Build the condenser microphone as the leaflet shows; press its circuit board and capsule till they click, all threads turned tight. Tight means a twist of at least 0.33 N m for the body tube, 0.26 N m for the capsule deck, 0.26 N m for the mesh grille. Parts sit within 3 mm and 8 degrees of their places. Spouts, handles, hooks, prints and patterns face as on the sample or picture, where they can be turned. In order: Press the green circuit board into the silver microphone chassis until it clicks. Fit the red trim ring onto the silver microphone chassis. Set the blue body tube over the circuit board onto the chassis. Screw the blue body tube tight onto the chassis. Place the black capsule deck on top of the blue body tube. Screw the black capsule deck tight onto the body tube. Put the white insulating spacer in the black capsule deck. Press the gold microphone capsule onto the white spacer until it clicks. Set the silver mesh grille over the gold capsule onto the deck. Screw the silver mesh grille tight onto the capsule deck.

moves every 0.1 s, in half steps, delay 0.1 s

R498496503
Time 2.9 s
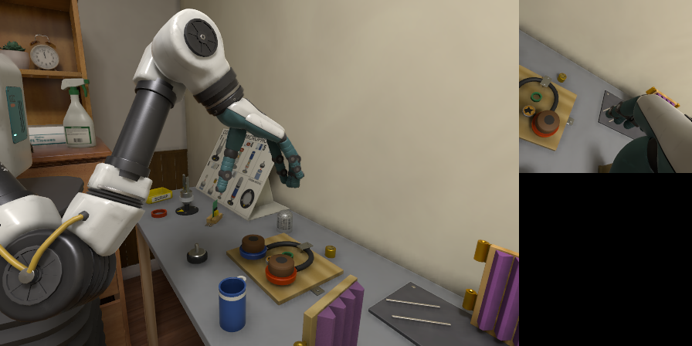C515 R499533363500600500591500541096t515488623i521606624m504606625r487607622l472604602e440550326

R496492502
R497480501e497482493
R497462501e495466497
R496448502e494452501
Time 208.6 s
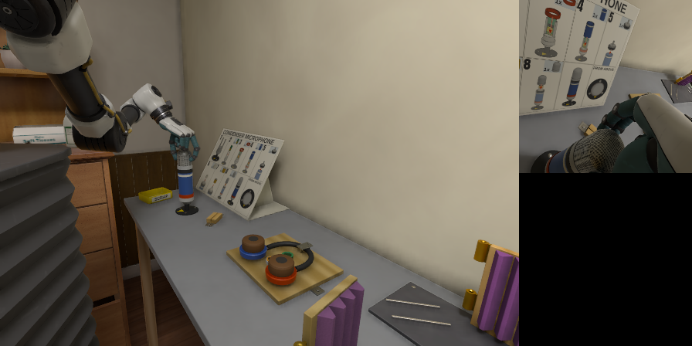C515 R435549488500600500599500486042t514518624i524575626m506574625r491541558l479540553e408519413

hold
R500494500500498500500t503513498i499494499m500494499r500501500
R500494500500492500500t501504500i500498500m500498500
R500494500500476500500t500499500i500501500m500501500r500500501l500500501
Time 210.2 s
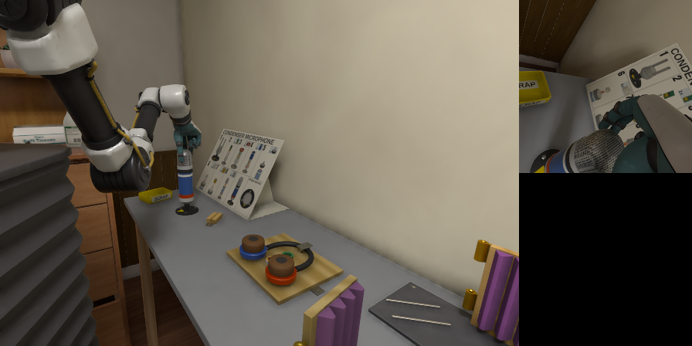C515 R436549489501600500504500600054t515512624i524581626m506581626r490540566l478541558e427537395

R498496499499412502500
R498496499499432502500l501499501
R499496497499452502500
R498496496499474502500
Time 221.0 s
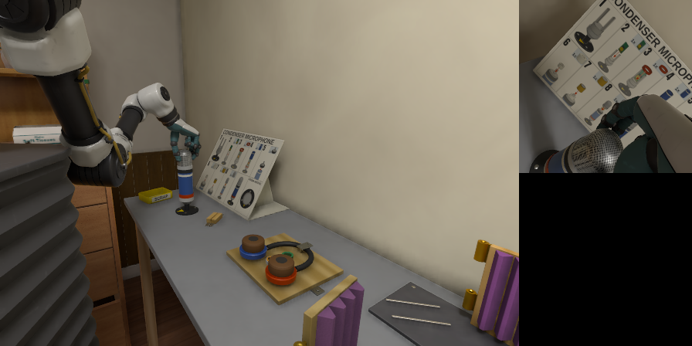C515 R436549488500600500564500577039t510519624i525574625m506573625r490543556l478541551e413534397

R494496501500540500500
R491496506500538500500t520538486i496478494m500488496
R488496507502532501500
R488496511502520501500t507535488i500481495m500489496
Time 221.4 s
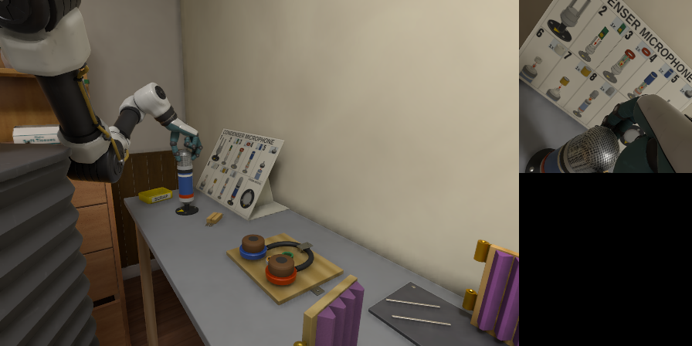C515 R437549487501600499580500560035t511520624i522574625m505568623r490543556l478541551e411532399

R488496511
hold
Rt512533489
hold
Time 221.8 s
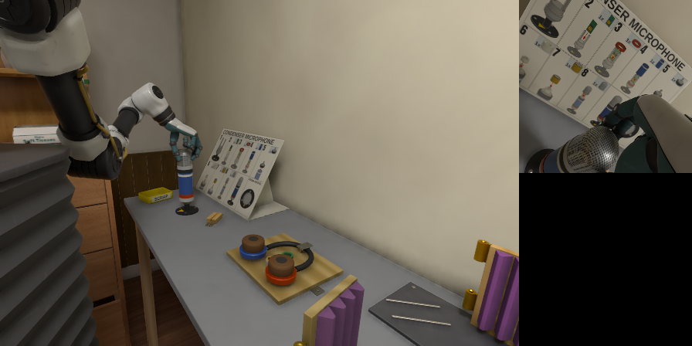C515 R437549487501600499585499553033t507522623i524574625m505567623r490543556l478541551e410531400

Rt510525493i498486497m501492497
R488496511501496503500t503509499i499495499m500497499
R488496511501492503500t500499500i500501500m500501500
R489496509501478503500t500497500i501503500m500503500
R490496508501462503500t501496500i501505500m500504500
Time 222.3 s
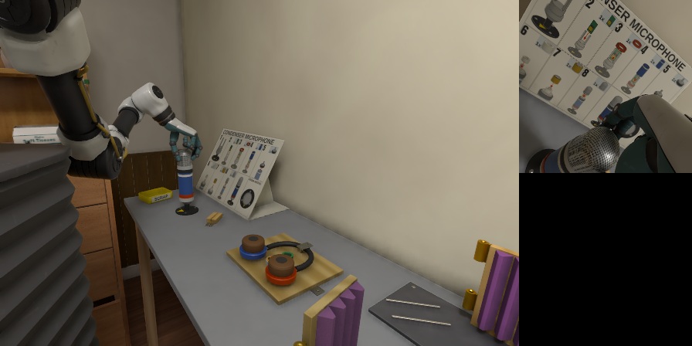C515 R437549487501600499584500554036t505521623i523575625m504568624r490543556l478541551e410531400

R492498504501446503500t507490501i500509500m501510501r500500503l500500503
R496498499502438501500t510491501i500506500m502510501r500499504l500499503
R499498497500444500500t510494501i500501500m502510501r500498507l501498506
R501496496500460500500t504500500m501502500r500499504l500498504
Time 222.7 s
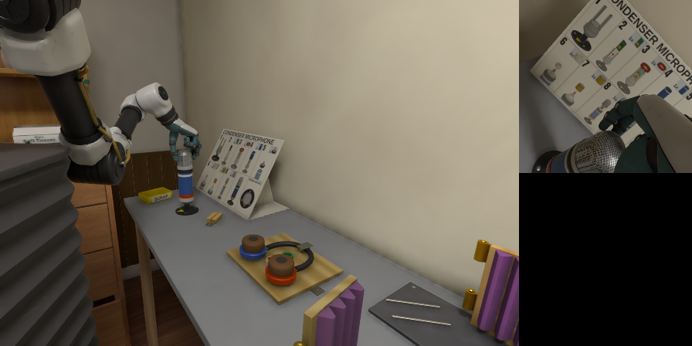C515 R435549489500600500562500578055t511511624i524583626m505579625r490542558l478541553e413534397

R499496497500478500500t501503500r500501503l500500503
Ri500499500m500497500r500500502l500500502
hold
R497496498
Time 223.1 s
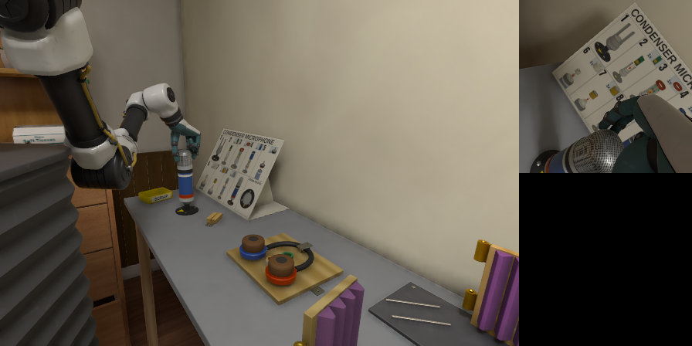C515 R436549489500600500546500589055t515512624i524581626m506582625r490542563l478540558e417536396

Rr500500502l500500501
Rt500505500i500495500m500495500r500499502
hold
Rt500505500i500495500m500495500
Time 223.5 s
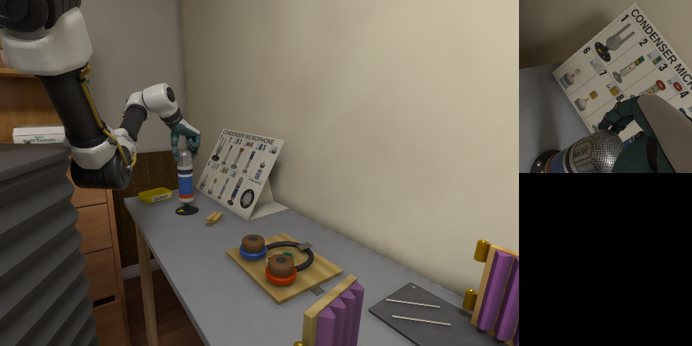C515 R435549489500600500546500589049t515515624i524579626m506578625r490540566l478539559e417536396

Rt500499500i500494500m500495500
Ri500494500m501500500
Rt500509499i499496499m500496499r500500499
Rt502528494i498489497m500489496r500500497l501500498
Rt504543485i498481494m499481493
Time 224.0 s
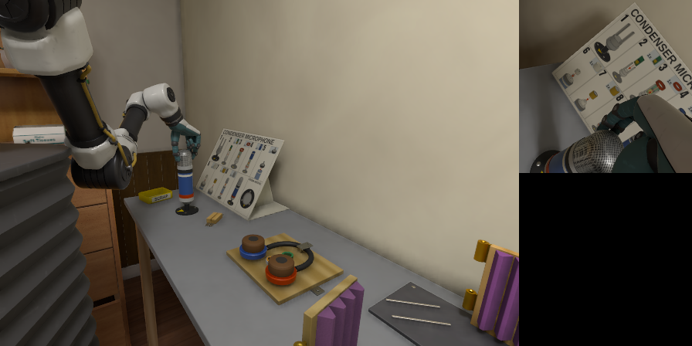C515 R436549489500600500546500589044t515516624i524575626m506575625r490540566l478539559e417536396

Rt505545483i498478494m499479492r500500497l501501497
Rt505545483i498476494m499477492r500500497
Rr500500497l500500498
Rt505545482i497476493m500478492r500500497l500500498
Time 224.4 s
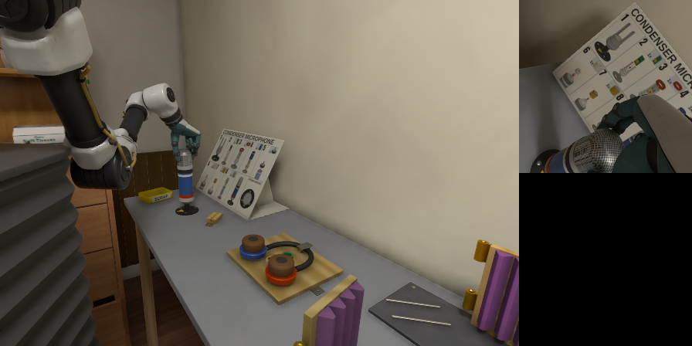C515 R436549488500600500546500589041t515519624i525574625m505574625r490540562l479540556e417536396

Rt504539487i497480495m500482494r500500497l500500498
Rt504533490i497483496m500485495l500501498
Rr500501497l500501498
Rl500501498
R496496499
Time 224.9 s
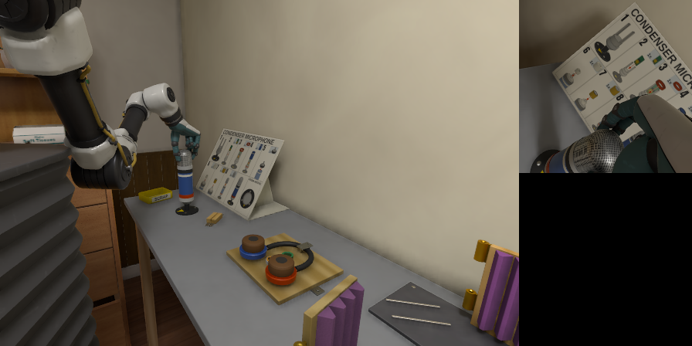C515 R436549489500600500546500589041t515518624i524574625m505574625r491540559l479541553e417536396

Rr499501499l500501498
hold
Rt504538487i498480495m501483494r499502499
Rt505542485i498478494m501481493
R497496498500502500500t506546482i497476493m500478492
R497496498500510500500i497476493
R496496499500522500500t506545482
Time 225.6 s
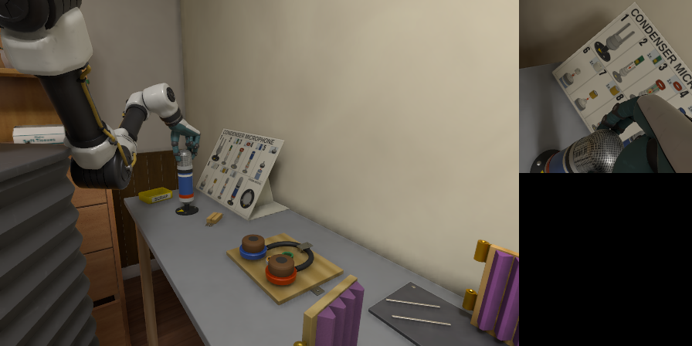C515 R436549488500600500547500588041t515518624i524574625m506574625r490543556l478542550e417536396

R497496498501540498500
R498496499501552498500
R499496497500554500500
R501496496500552500500t515545482m500477491
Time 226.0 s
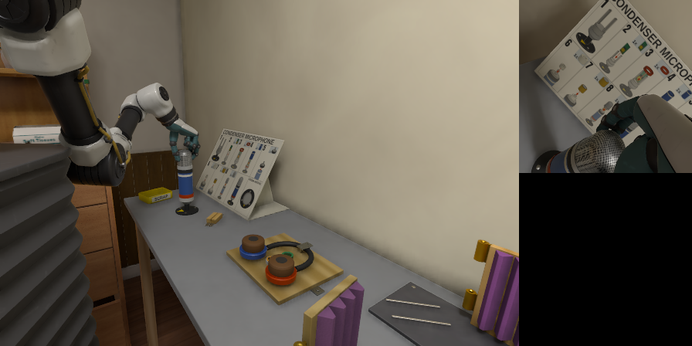C515 R435549489500600500566500575040t508519624i525573625m506574625r490543556l478542550e412534398

R502496494500546500500
R502494494500540500500t521545482m499476491
R502496494498532499500t523544482
R501496491498526499500t525545481m498475490
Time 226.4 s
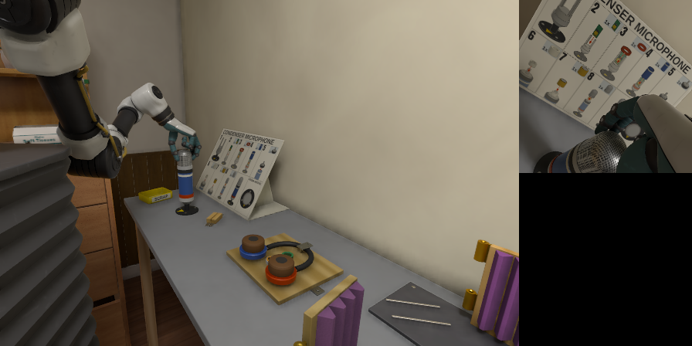C515 R435549489500600501585500552038t502520623i526571625m508575625r490543556l478542550e409531401

R498496496500516500500t525545481i495478493m498477491
hold
Rt525545481i495475492
hold
